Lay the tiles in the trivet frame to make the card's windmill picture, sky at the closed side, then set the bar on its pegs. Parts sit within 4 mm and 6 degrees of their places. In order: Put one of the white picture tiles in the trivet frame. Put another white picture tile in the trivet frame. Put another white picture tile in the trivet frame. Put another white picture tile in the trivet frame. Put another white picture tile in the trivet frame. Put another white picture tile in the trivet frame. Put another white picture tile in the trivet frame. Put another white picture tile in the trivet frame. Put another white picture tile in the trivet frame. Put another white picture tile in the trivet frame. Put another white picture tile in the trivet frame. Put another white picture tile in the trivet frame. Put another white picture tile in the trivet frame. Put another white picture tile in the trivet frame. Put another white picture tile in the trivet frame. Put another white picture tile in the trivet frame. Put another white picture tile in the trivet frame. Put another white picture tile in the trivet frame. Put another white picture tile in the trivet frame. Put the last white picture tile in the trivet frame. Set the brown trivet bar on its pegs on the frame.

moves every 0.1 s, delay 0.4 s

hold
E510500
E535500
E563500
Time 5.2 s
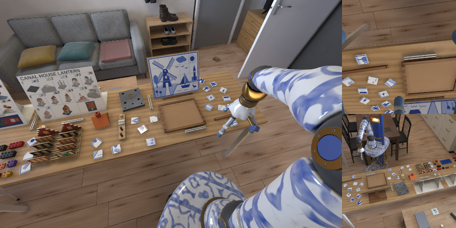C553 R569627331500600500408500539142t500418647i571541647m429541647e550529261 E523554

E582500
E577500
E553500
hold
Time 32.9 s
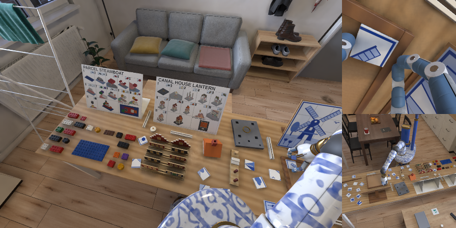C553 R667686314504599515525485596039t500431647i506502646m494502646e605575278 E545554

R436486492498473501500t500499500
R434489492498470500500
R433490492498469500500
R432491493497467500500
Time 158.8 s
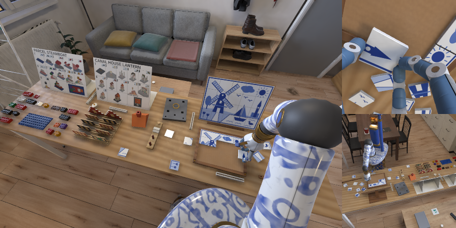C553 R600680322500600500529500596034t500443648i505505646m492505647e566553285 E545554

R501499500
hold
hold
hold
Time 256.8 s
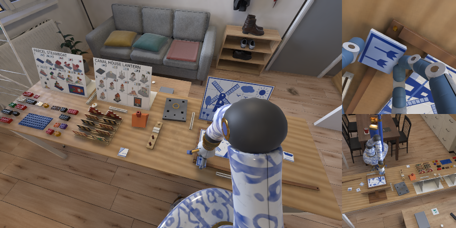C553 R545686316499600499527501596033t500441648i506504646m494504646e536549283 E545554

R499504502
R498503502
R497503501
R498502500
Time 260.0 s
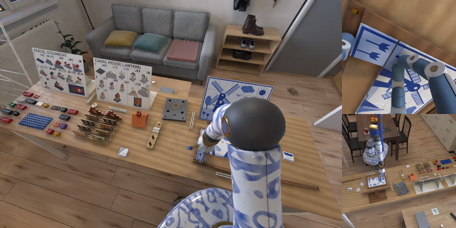C553 R547686327504599514527486595041t500428647i506502646m494502646e537551284 E545554

R500499497t500499499
R500498494t500501499
R504491496t500501500
R511485499500498500500
R529487501499490500500
R547493501498481500500
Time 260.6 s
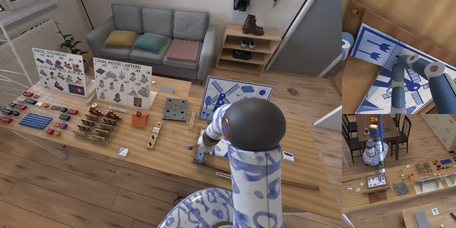C553 R547686326504599514527485595041t500428646i506502646m494502646e537550283 E545554

R559497503498473500500
R562498503497467500500
R563499503496462499500
R564499503496459498500e547512498
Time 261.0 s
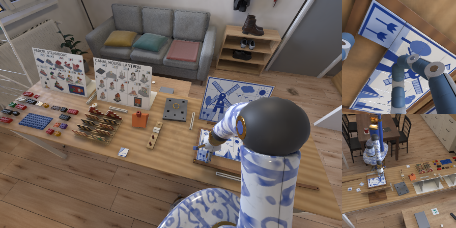C553 R559681326502599513513486598041t500429646i506502646m494502646e548547281 E545554

R564500503497458498500e543514498
R563500503497458497500e542516497
R563500503497458497500e540517497
R562500503498459497500
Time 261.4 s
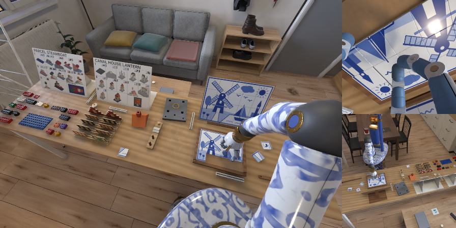C553 R582680327497600509467491594040t500429646i506502646m494502646e566549280 E545554

R562501502499461496500
R560503502499465496500
R553505502499472497500
R544507502500478497500
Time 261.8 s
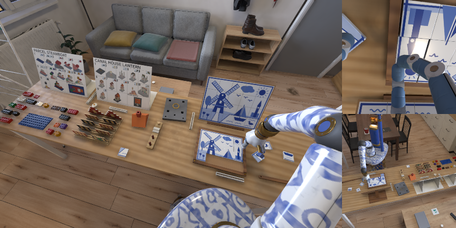C553 R612680328496600502414496551040t500429646i506502646m494502646e588558278 E545554

R529511502501487498500
R516513502501494499500
R506509500500498499500
hold
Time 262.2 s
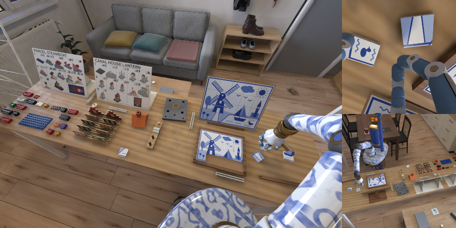C553 R633682329500600499401500514040t500429646i506502646m494502646e599565276 E545554

hold
hold
R498502506
R496504512
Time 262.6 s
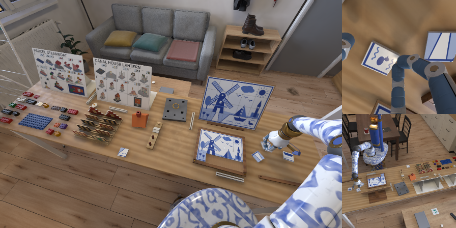C553 R639686329501600500400501504040t500429646i506502646m494502646e604572277 E545554

R495505513
R496504511
R497505508
R498505506
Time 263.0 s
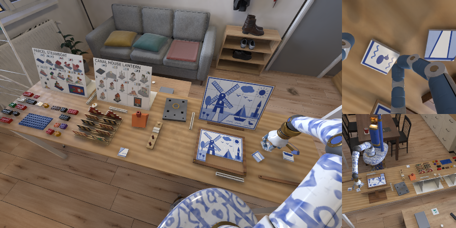C553 R638687331501600500400501504040t500429646i506502646m494502646e603573278 E545554

R499507502
R500509500
R500508500
R500504500
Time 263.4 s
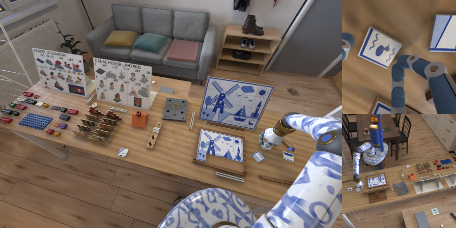C553 R637689335501600500400501504040t500429646i506502646m494502646e603576281 E545554

R500501500
hold
hold
Rt500507501
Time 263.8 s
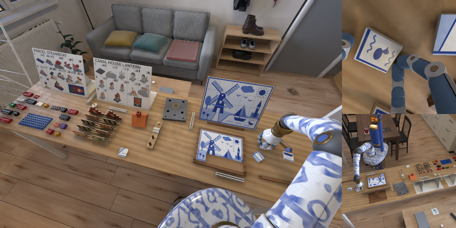C553 R637692335501600500400501504040t500429646i506502646m494502646e603578281 E545554

hold
R500500500t500507501
Rt500507501
Rt500507501
Rt500507501
Rt500507501
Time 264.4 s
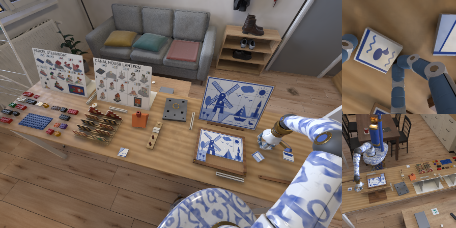C553 R637692335501600500400501504037t500434647i506502646m494502646e604578281 E545554

Rt500507500
hold
hold
hold
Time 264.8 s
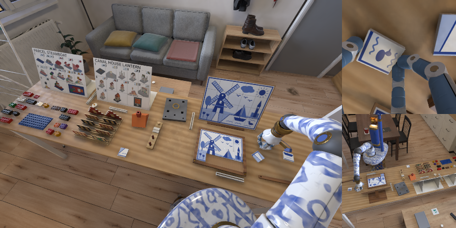C553 R637692335501600500400501504033t500440648i506503646m494503646e604578282 E545554

hold
R499501500
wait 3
R496490496500502500500
R489480492500506500500
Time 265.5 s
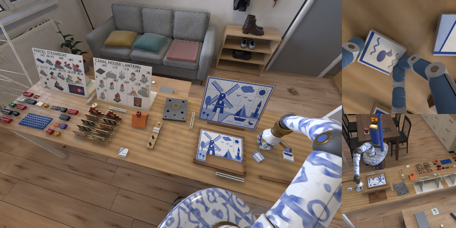C553 R637692335501600500400501504033t500441648i506503646m494503646e604578282 E545554

R478474483500520500500
R467476475500536500500
R462482471500545500500
R461490470500549501500e465469497
R462496471500550501500
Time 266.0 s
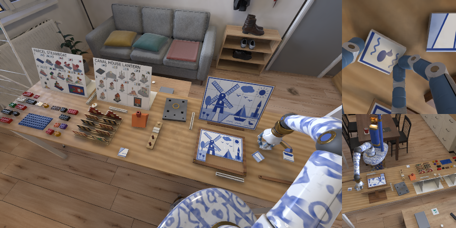C553 R635688334502600500400501508033t500441648i506504646m494504646e602573280 E545554

R463498472500550501500
R463500471500551501500
R462501470499550501500
R462503471499545501500
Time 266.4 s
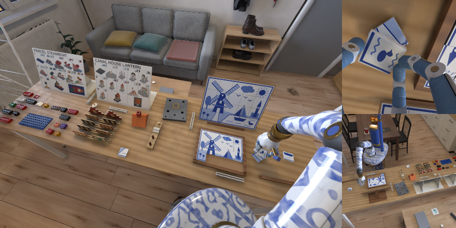C553 R618681321501600500429501570033t500442648i506504646m494504646e585555277 E545554

R465505473500537501500
R475509482500525501500
R485512491499513500500
R493509497499505500500
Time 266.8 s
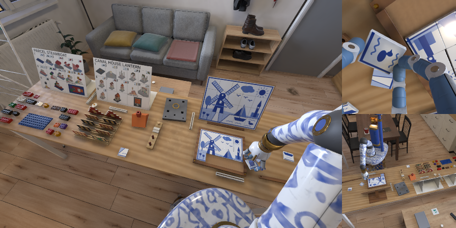C553 R602681309501600499495501600033t500442648i506504646m494504646e573548276 E545554

hold
R500500500
hold
hold
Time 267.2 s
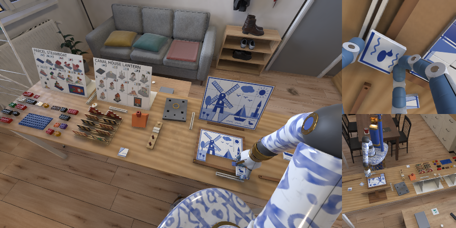C553 R593684302500600499526501597033t500442648i506504646m494504646e570548277 E545554

hold
R501501505496499501500
R502502509493499502500
R502504510494500501500
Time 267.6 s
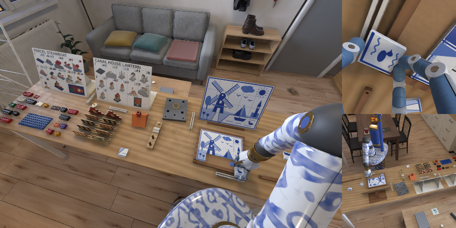C553 R592685302500600499527501596033t500442648i506504646m494504646e570548278 E545554

R502505507
R502506504
R501506502
R501504501
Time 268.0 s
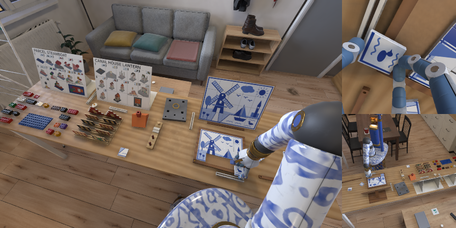C553 R592686304498600493526507596033t500442648i506504646m494504646e568551282 E545554

R501502500
R502501499
R503501499
R503501499
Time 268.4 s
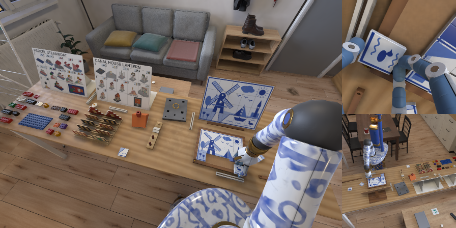C553 R593688306499600492526508596033t500442648i506504646m494504646e569553284 E545554

Ri496498498
Ri497499499
hold
hold
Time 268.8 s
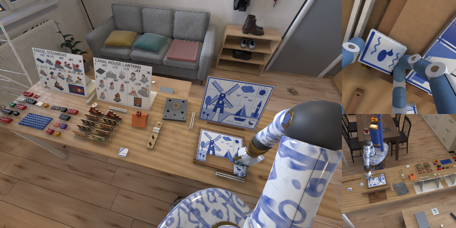C553 R594689306498600492526508596033t500442648i507504647m494504646e570554284 E545554

Rt500494500i498499499
Rt500494499
Rt500494499
Rt500494499
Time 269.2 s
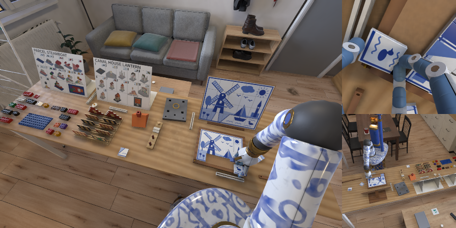C553 R594689306498600492526508596033t500442648i508504647m495504646e570554284 E545554

hold
hold
Rt500497500
Ri499500500
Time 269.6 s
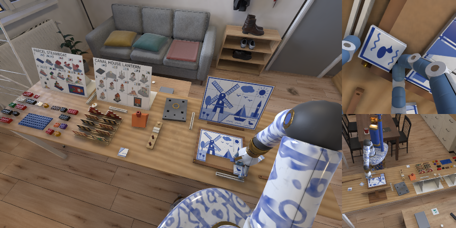C553 R594689306499600492526508596037t500435647i508503646m495502646e570554284 E545554

Rt500498500
Rt500498500
Rt500498500
Rt500498500
R499500499501500500500t500498500
R498496499509500499500t500498500
R498491499516500497500
R500490500516500496500t500501500
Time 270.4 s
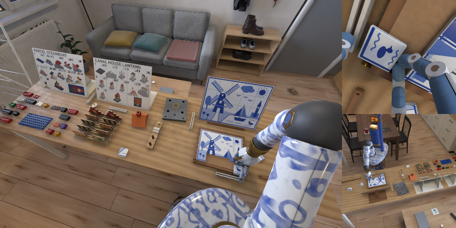C553 R594689306499600492526508596042t500428647i508503646m495502646e570554284 E545554

R501493504511500497500t500502500
R502498510506500499500t500502500
R504501513t500502500
R504502513m503499498
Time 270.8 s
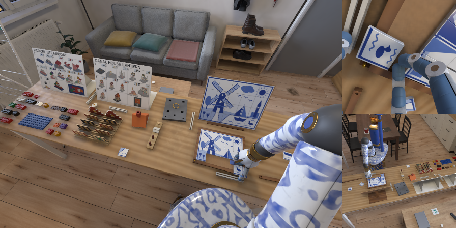C553 R594686307503600509526490596043t500426647i508503647m495502645e575548276 E545554

R504501512t500502500
R503500509
R502500506m503499498
hold
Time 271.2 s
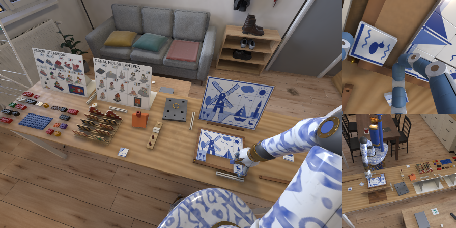C553 R595686310504599514526485595042t500428647i508503647m495502645e577548275 E545554

R500499501t500499500m503499498
Rt500499500m503499498
Rt500499500i498500499
Rm504499498
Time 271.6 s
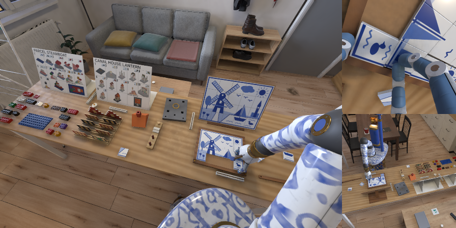C553 R596686314503599514526485595041t500428646i509503647m496501644e577550277 E545554

R500500497t500501500
R500498494
R505491496
R514484501t500501500
R533486507498501500500
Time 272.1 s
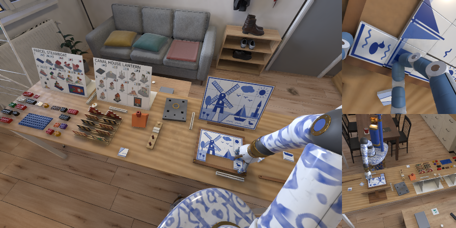C553 R596686314504599514526485595041t500427646i509503647m497501644e576550277 E545554

R552492511497502500500e512511507
R563497514496502501500
R566499514496503501500
R568500514495504501500
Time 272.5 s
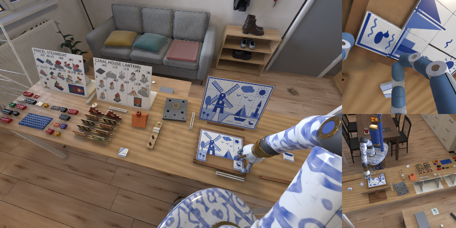C553 R600682313504599514526485595040t500429646i509503647m497500643e576547274 E545554

R567500514495504501500
R567501514496503501500
R567502514496503500500
R560505513497503500500
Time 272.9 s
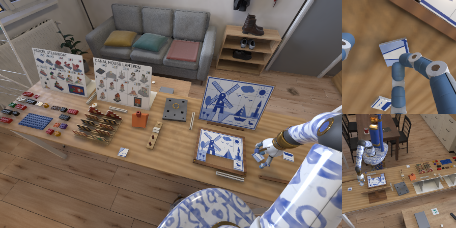C553 R627681319502600508530492595040t500429646i510503647m497500643e584555278 E545554

R551508512498502500500
R535512508
R520514505500501499500
R508509503
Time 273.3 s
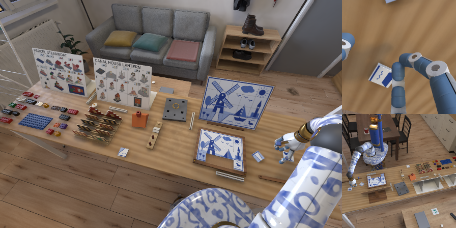C553 R658682324499600500535501594040t500429646i510503647m497500643e601578283 E545554

hold
hold
hold
hold
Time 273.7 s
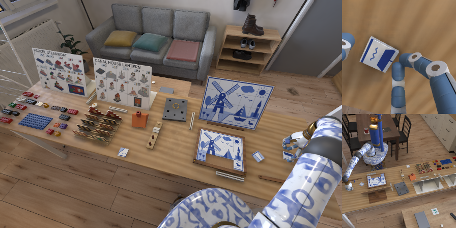C553 R668686327499600498537502593040t500429646i510503647m497500643e608591284 E545554

hold
Ri501503500m498503501
hold
Rm497503501
Rm497502501
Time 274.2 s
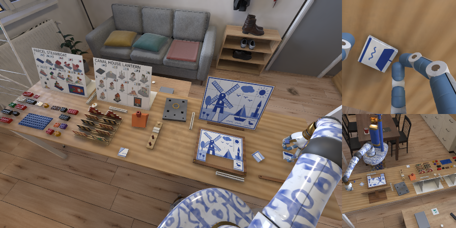C553 R668687327500600499537501593040t500429646i510503647m497500643e608591284 E545554

Ri500500499m497502502
Rm496502502
hold
hold
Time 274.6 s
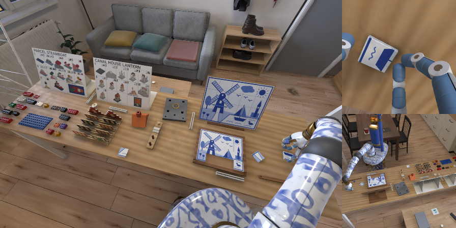C553 R668687327500600499537501593043t500429646i510506647m495503644e608591284 E545554

hold
Ri498499500m502499500
Rm502499500
hold
Ri498499500
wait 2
Ri499499500
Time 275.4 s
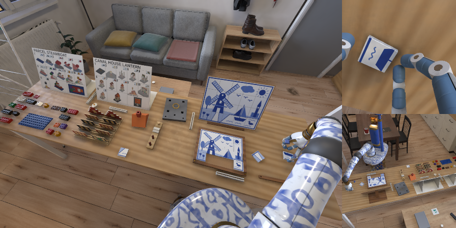C553 R668687327500600499537501593044t500429646i509505647m492504646e608591284 E545554

hold
hold
Ri496498498m504498498
hold
Ri496498498m504498498
Ri496498498m504498498
hold
Ri496499498
Rm504499498
hold
Ri495499498
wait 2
R507502498i496499498m505499498
R512505497501500500500
R513507497
R508507498
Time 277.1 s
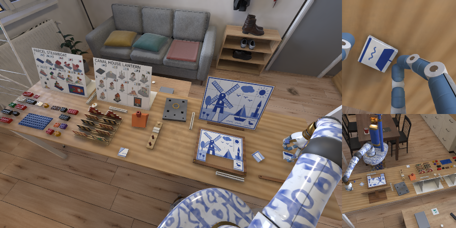C553 R668687327500600499537501593040t500429646i506502646m494502646e608591284 E545554

R504509499
R502510499500501500500
R501507500
R500504500
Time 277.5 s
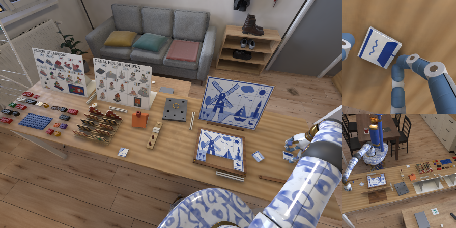C553 R672689326499600500537501593040t500429646i506502646m494502646e611597282 E545554

R500502500
hold
hold
Rt500507501
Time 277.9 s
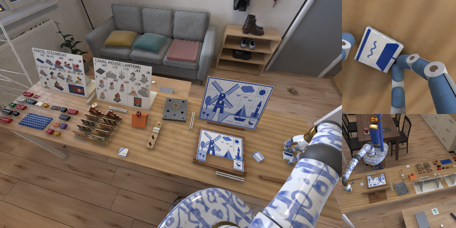C553 R673692326499600500537501593040t500429646i506502646m494502646e612600282 E545554

hold
Rt500507501
Rt500507501
Rt500507501
Rt500507501
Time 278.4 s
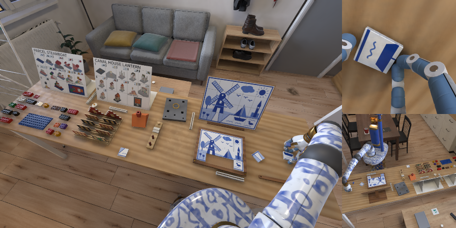C553 R673692326499600500537501593037t500433647i506501646m494502646e612600282 E545554

Rt500507501
Rt500507500
hold
hold
R496491499
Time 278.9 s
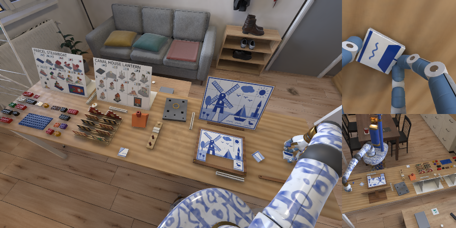C553 R673692325499600500537501593033t500440648i506502646m494502646e612600282 E545554

R489481498
R473475495500499500500i496498498m504498498
R457476490500498500500
R445482487500498500500e464441501
R439489486499498500500
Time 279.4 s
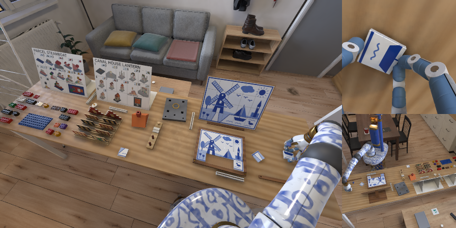C553 R671689325499600500538500593033t500441648i507503646m494504646e610594282 E545554

R437494486499498501500
R436496485499498501500
R435498485499497501500
R435500485499497501500
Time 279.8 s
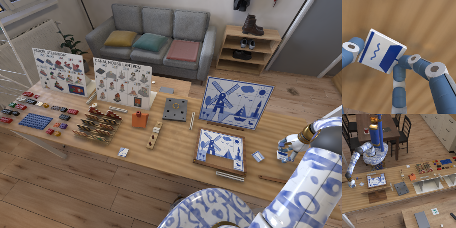C553 R650681320501600500535500594033t500441648i507504647m494504646e596570283 E545554

R436500486500498501500
R437500486500498501500
R436501486499498501500
R438502486499498501500
